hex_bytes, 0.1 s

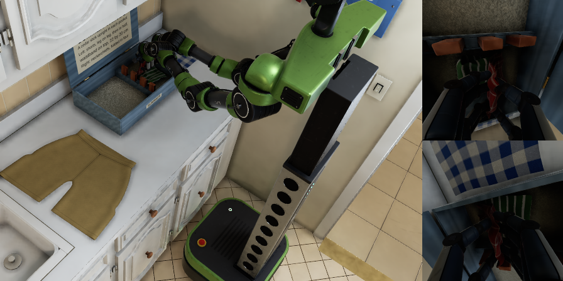R -55 1439 1665, -19 96 20, 67 28 -69, 1, tips 0 -9 143, 12 9 145, -12 10 145. L -102 1440 1608, -13 95 27, -72 -28 64, 0, tips 0 7 143, 12 -10 145, -12 -9 145. Base. Camera 1539, 12 77 63, 99 -15 0

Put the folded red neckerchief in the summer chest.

80984182B800800800FFF8008008008008008008008008007FC7BF82C800800800FFF800800800800800800800800800800800800
